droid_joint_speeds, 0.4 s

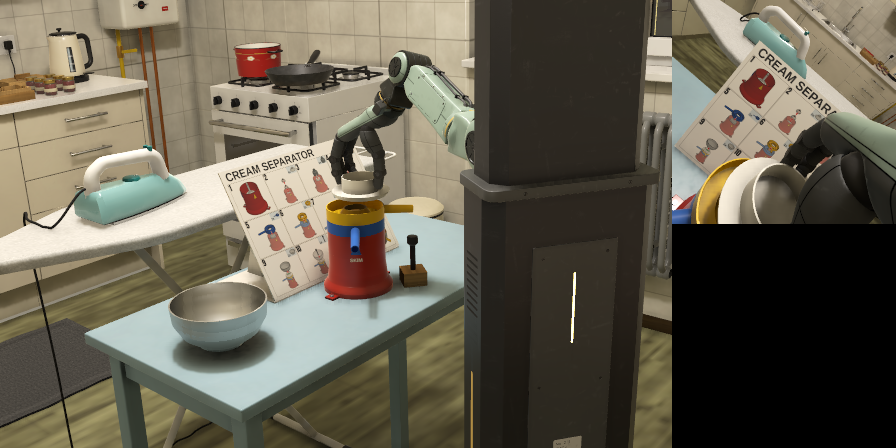R joints -9 -5 115 18 -79 -30, 491 146 242, -1 -1 -100, 76 65 -1, 73, tips 20 10 149, 27 103 149, 5 102 149, -17 96 145. Torso joints 824. Base. Camera -1189 544 723, 93 -19 -32, -22 -98 -5

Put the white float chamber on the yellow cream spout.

[-0.12, -0.04, -0.01, -0.06, 0.08, 0.10, 0.49, 0.000, 0.000, 0.000, 0.000, 0.000, 0.000, 0.000, 0.000, 0.000, 0.000, 0.000, 0.000, 0.000, 0.000, 0.000, 0.000]
